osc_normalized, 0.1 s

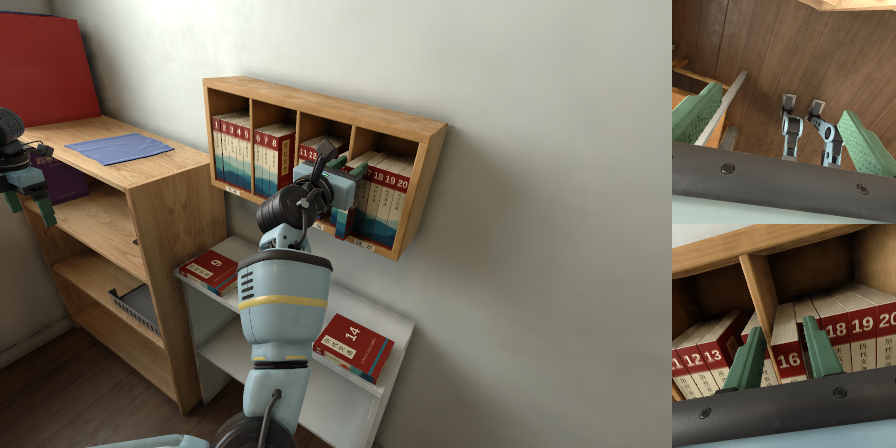R 707 -465 460, 98 -15 10, -15 -99 -1, 36. L 505 249 222, 0 0 -100, 0 -100 0, 110. Base. Camera 128 -628 685, 82 25 -52, 36 -93 12

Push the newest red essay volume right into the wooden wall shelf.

[-0.010, 0.002, -0.007, -0.007, 0.009, 0.000, 0.34, 0.000, 0.000, 0.000, 0.000, 0.000, 0.000, -1.00, 0.000, 0.000, 0.000]
